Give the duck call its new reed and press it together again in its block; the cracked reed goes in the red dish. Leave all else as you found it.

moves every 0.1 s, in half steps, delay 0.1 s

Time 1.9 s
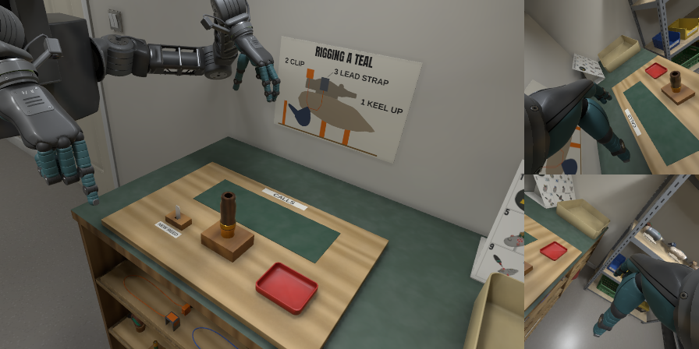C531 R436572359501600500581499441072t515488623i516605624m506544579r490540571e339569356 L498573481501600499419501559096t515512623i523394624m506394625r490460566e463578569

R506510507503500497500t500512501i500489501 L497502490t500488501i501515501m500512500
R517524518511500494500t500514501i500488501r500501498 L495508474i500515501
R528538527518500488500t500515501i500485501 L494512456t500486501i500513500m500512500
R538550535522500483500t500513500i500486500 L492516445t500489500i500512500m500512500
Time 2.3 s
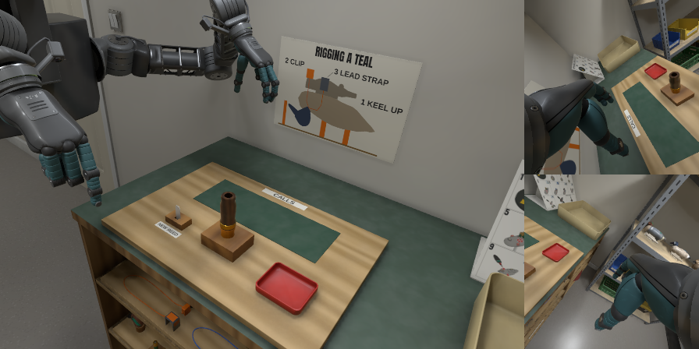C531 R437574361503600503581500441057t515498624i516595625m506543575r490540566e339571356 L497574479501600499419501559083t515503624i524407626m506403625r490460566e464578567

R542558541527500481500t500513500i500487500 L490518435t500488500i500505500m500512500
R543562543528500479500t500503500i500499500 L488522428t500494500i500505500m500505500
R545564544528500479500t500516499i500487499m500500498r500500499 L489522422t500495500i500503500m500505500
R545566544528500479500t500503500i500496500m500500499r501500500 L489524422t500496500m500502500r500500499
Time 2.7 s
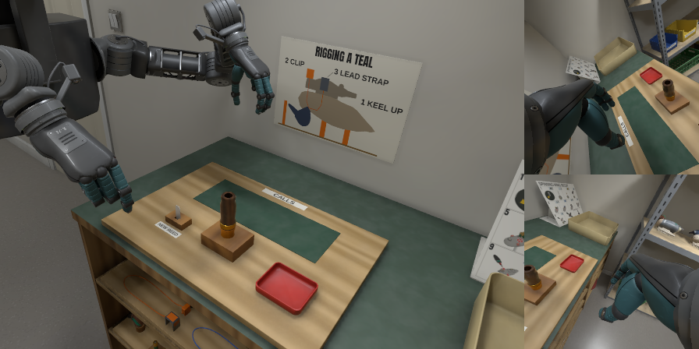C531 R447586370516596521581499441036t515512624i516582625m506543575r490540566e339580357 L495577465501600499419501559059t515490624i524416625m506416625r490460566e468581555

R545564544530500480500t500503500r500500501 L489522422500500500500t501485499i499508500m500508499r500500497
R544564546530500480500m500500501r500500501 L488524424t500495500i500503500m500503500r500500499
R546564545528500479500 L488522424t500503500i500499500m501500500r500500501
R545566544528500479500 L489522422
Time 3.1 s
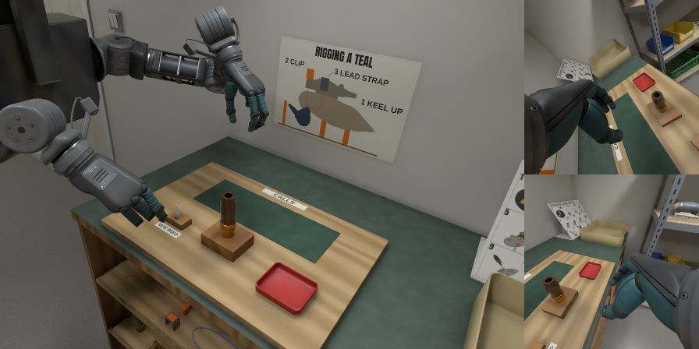C531 R457599381530586541581500441029t515516624i516577625m506543574r490540566e339592359 L493582448500600500419500559043t516480624i523423625m506422625r490460564e470582541

R543562543528500479500 L489522422500500500500i500497500m500498500
R540558540527500481500 L489524422e497494438
R534550533527500481500 L490524425e495494439
R526540526525500482500 L488524428
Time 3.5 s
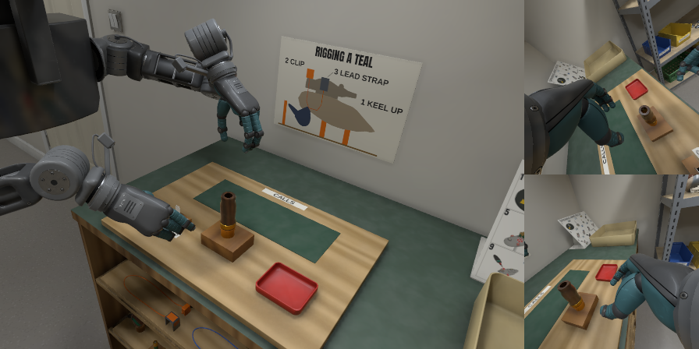C531 R467612391541570558581500442030t515516624i516577625m506543574r490540567e340604364 L490587431500600500419500558054t515487624i524419625m506419625r490460566e469583526

R525538528516500487500 L489530437
R532544539 L493538449
R536546545 L498544469
R531540541 L497544486
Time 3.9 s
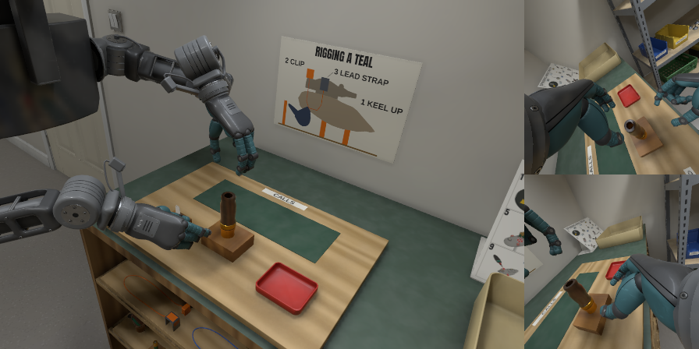C531 R474621398547559566581500442030t515516624i516577625m506543574r490540567e342612370 L488594418500600500419500559054t515488624i524419625m506419625r490460566e467584516

R519526527 L498532495
R508510512
L500502500
hold
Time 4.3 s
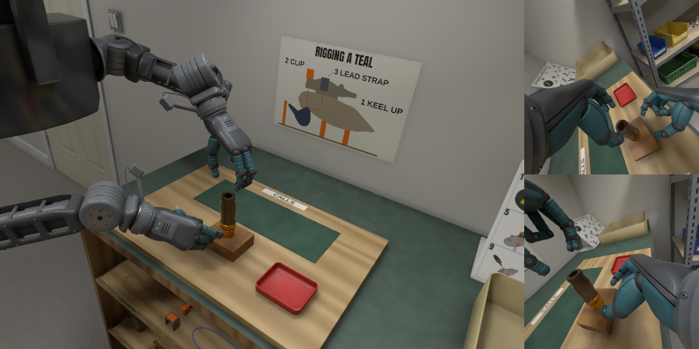C531 R478627404547559566581500442030t515516624i516577625m506543574r490540567e347614373 L488601416500600500419500559054t515488624i524419625m506419625r490460566e466587515

hold
R505506509 L502514501
R516516519 L504534502
R524526531 L504550502
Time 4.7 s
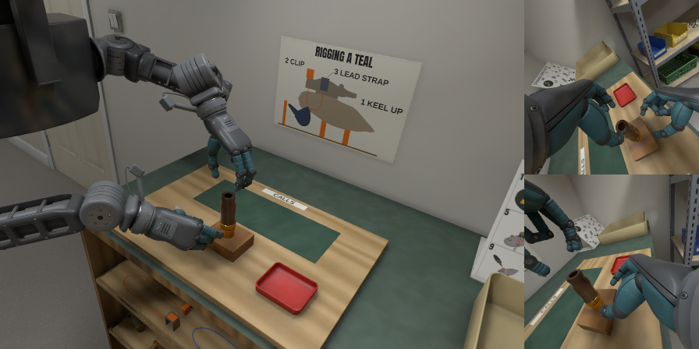C531 R479627404547559566581500442030t515516624i516577625m506543574r490540567e347614374 L488601416500600500419500559054t515488624i524419625m506419625r490460566e466588516

R527528535e526520530 L504556502
R523526533e525518530 L504552500
R521524528 L504546500
R519520523 L503538499
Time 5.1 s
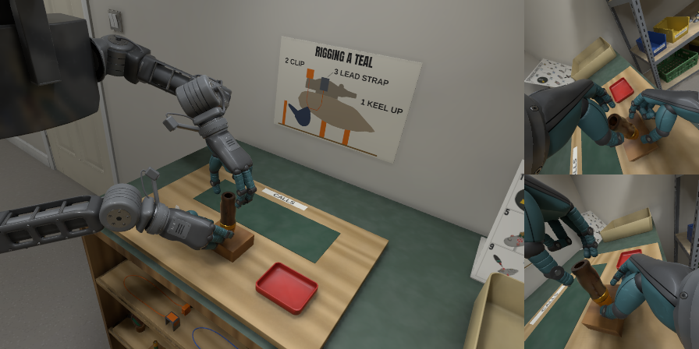C531 R484633411547559566582500442030t515516624i516577625m506543574r490540567e352618379 L489613416500600500419500559054t515488624i524419625m506419625r490460566e466593518

R514516519 L502532501
R508510512 L502518501
L500508500
hold
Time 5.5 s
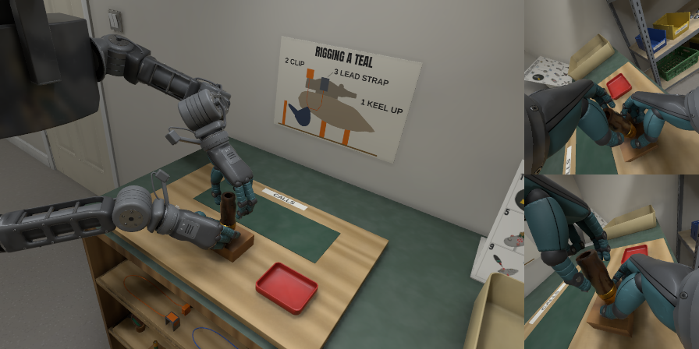C531 R487636415547559566581500442030t515516624i516577625m506543574r490540567e355619382 L489619416500600500419500559054t515488624i524419625m506419625r490460566e465596519

R500498500
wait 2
R499500497t500506500i500496500 L500498500t500494500i500505500m500505500
L499498502
Ri500496500 Li500505500m500505500
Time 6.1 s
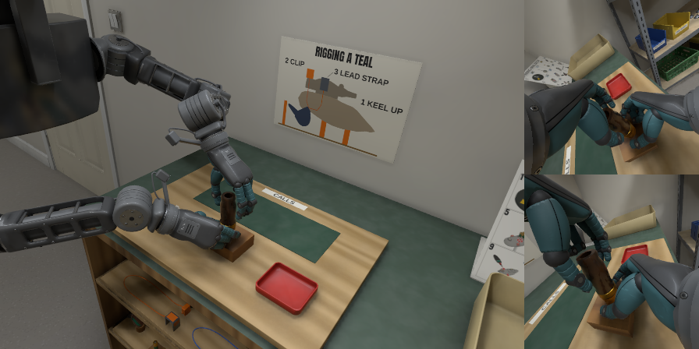C531 R487636415547559566581500442029t515517624i516577625m506543574r490540567e355619382 L489619416500600500419500559052t515487624i524420625m506420625r490460566e465596519

Rt500505500i500496500 Lt500496500i500505500m500505500
Rt500504500i499496500 Lt500496500i500505500m500505500
Rt500504500i499496500 Lt500496500i500505500m500505500
Rt500504500i500496500 Lt500496500i500505500m500505500
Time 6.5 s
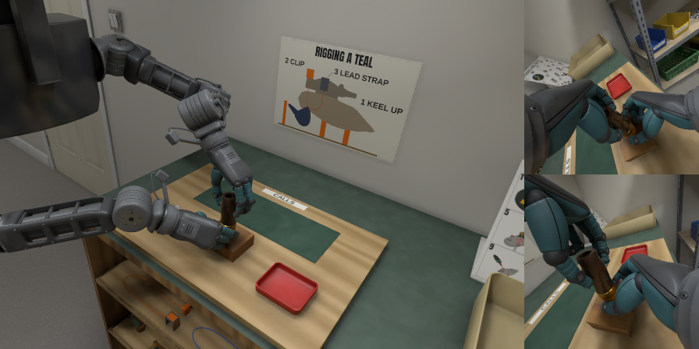C531 R487636415547559566581500442019t515524625i516572625m506543574r490540567e355619382 L489619416500600500419500559039t515481624i523427625m506427625r490460566e465596519

Rt500505500i500499500 Lt500499500i500505500m500505500
Rt499500500i500499500 Lt500501500i500505500m500505500
Rt501512497i502487497m500500499r500500498 Lt500499500i500501500m501500500
R500502500t502524492i503474492m500500497r500500497 Lt501485497i499505498m500504498r500500499
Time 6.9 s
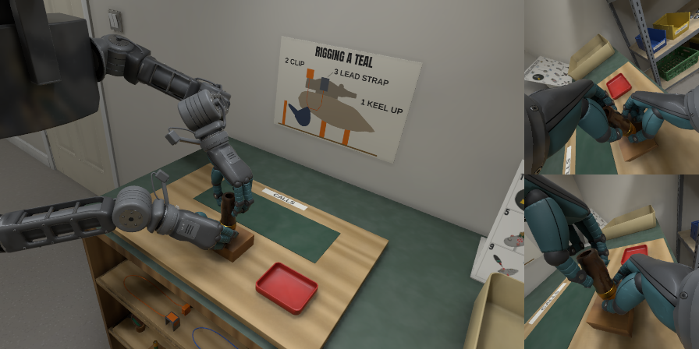C531 R487636415547559566581500442017t515526625i515571626m506543574r490540567e355619382 L489619416500600500419500559033t515480625i524432626m506432625r490460566e465596519

R500504500t504533486i505467486 L500498500t502471492i499510497m500509496r500500497
R500508500i505468487m500500497r500500497 L500494500t503464487i498516495m499515494
R498510499t504533487i506467487m500500497r500500497 L500490500t504467488i498517495r500500497
R498512499i506468487m500500497 L501484498t504470490r500500497
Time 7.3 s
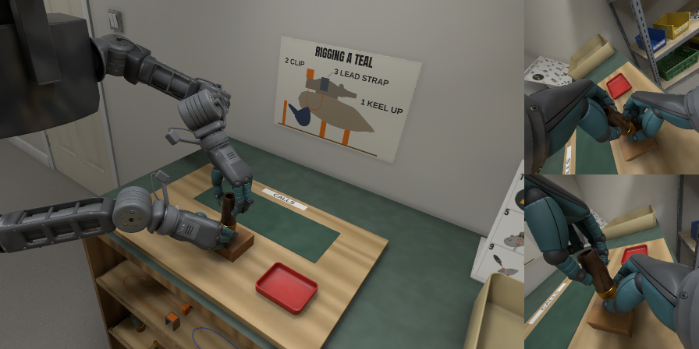C531 R487636415547558566581499442013t516528624i515568625m506543571r490540563e355619382 L489619416500600500419500559029t515476624i524432625m506432625r490460564e465596519

R498514499m500500497r500500497 L501480498t504468488i498519494m499517493e505484498
L501476498r500500497
Rt501533486m500500497r500501497 L500474500r500500497
L500478500t505467488i497518494
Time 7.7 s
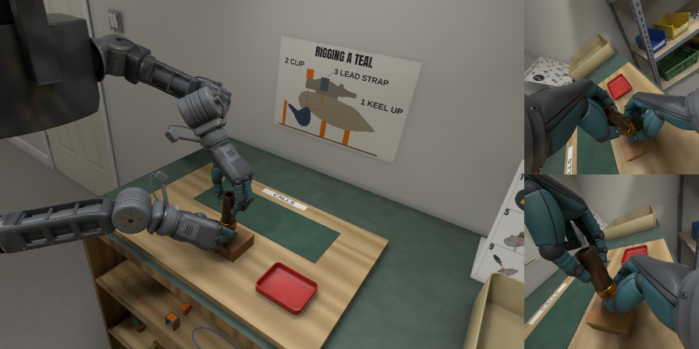C531 R487637415548558566581499442013t518528624i515568625m506543567r490540560e355619382 L489617416500600500419500559029t515476624i524432625m505433625r490460560e465594519

Rm500500497r500501498 L499496502t504474492i497514496m500512495r500499497
Lt503477493i498513496m501511496
Rt500533487m500501498r500501498
Lr500499499
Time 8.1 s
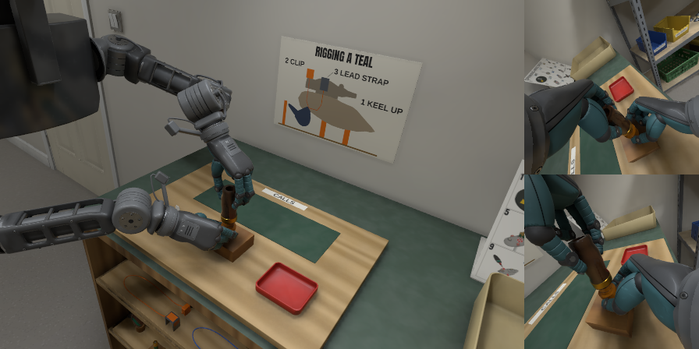C531 R487637415548558566581499442013t517528624i515568625m506543564r490542557e355619382 L489614416500600500419501559029t516476624i524432625m506433625r490459557e466593519

hold
hold
hold
R498514499 L497502501
hold
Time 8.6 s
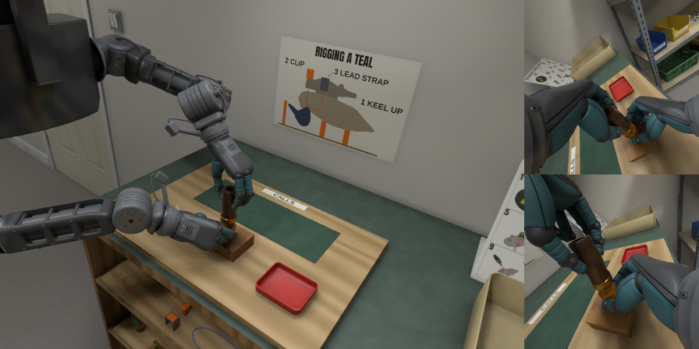C531 R487637415548558566581499442014t517528624i515568625m506544563r490542556e355619382 L489614416500600500419500559029t516477624i524432625m507433625r490458556e466593519

hold
hold
Rt499533486i506468487m500501499r500501500 L500476500t501479494i498512497m499509496r499499500
L501452503t501481495i498511497m499509497
L510436513t501482496i498510498m499508498
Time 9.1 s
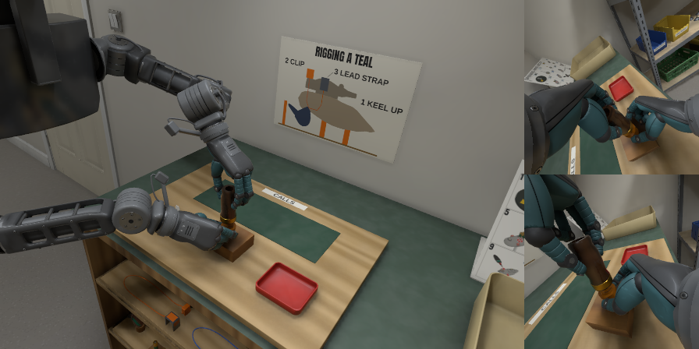C531 R487637415548558566582499442014t517528624i515568625m506545563r490543556e355619382 L489613416500600500419500559029t516477624i524432625m507433625r490457556e466592518

L521438528t501483496m500507498
L541462552i499509498
L557494571t501484496
L561524577500500500500
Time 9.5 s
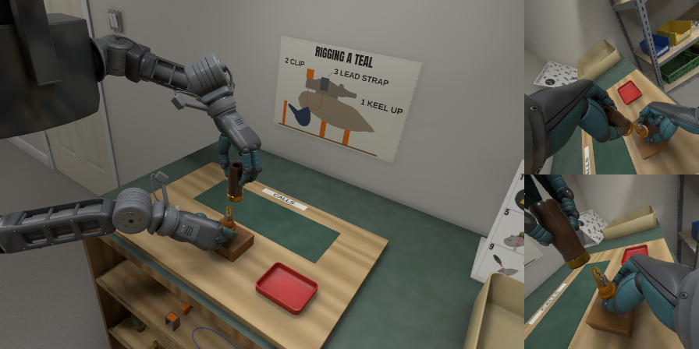C531 R487637415548558566582499442014t516527624i515567625m506545562r490543556e355619382 L494601422500600500419501559030t516477624i524432626m506433625r489457556e468588522

L555544570498500499500e501514572
L538570550t501485497m500506498e495522560
L521588528e490532541
L508590512i498508498e488534523
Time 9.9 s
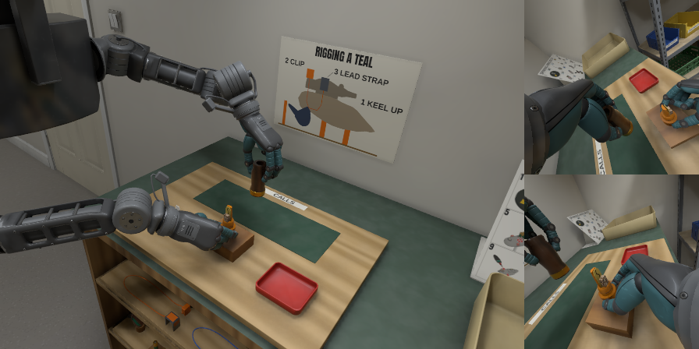C531 R487637415548558566582499442014t516527624i515567625m506545562r490543556e355619382 L506610436501600499419501559030t516477624i524432626m507433625r489457556e468591536

L502580505e489530515
L499566502e492522510
L498556499
L498540499
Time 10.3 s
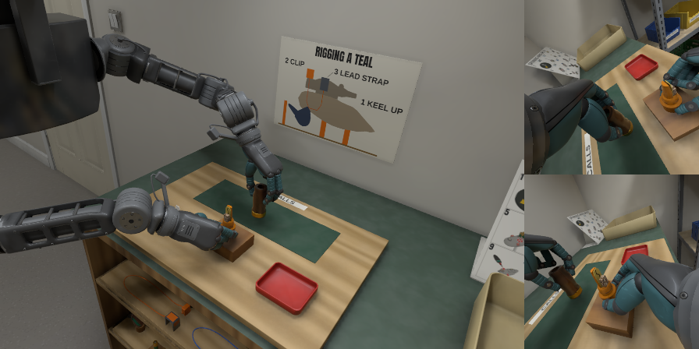C531 R487637415548558566582499442014t516527624i515567625m506545562r490543556e355619382 L507627438501600499419501559030t516477624i523432626m507433625r489457556e466598540

L498526499
L498512499
hold
hold
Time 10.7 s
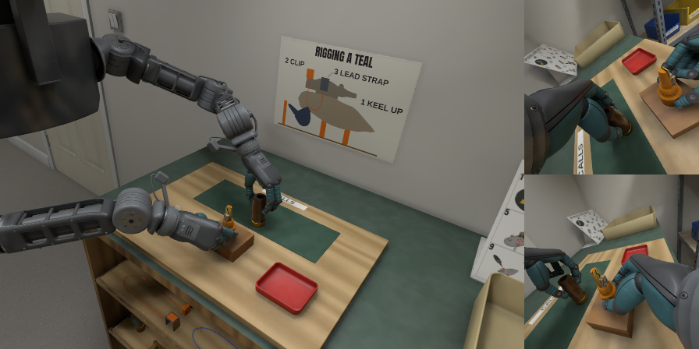C531 R487637415548558566582499442014t516527624i515567625m506545562r490543556e355619382 L507633438501600499419501559030t516478624i523432626m507433625r489457556e465600541

Lt500492499i500504499m500503499
Lt500499500i500501500m500501500
Lt500502500i500498500m500498500
Lt500504500i500495500m500495500
